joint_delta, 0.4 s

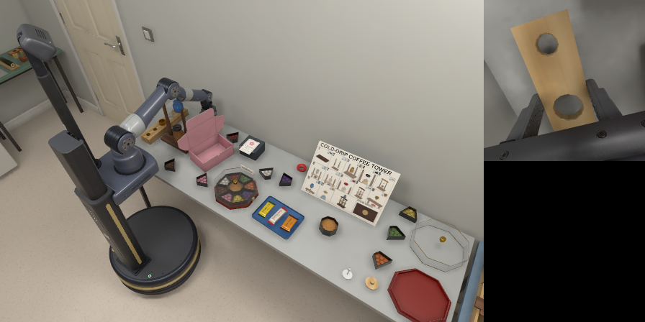R joints -1 82 41 -1 57 92, 684 7 58, 0 -1 -100, -100 2 0, 57. Torso joints 573. Base. Camera -505 -1186 1476, 53 42 -73, 59 -81 -4

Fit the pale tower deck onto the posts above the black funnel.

R500389542501571499491 B500500500
